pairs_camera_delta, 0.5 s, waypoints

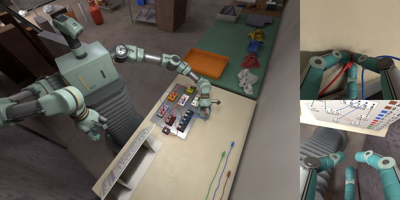R -234 141 607, 10 59 80, -81 52 -27, 23, tips 0 -19 146, 17 9 147, -17 10 147. L 420 127 1017, 13 96 25, 0 25 -97, 8, tips 0 14 146, 11 -1 143, -11 -1 143. Base. Camera 947, -10 -59 -80

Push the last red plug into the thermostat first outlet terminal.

R: position x=+0 y=+0 z=+0 grip=+1 thumb thumb_x=+0 thumb_y=+0 thumb_z=+0 index index_x=+0 index_y=+0 index_z=+0 middle middle_x=+0 middle_y=+0 middle_z=+0 | L: position x=-14 y=-44 z=-57 rotation rx=+5.0 ry=-6.0 rz=-6.6 grip=-8 thumb thumb_x=+0 thumb_y=-3 thumb_z=-1 index index_x=-16 index_y=+3 index_z=-9 middle middle_x=+16 middle_y=+3 middle_z=-9
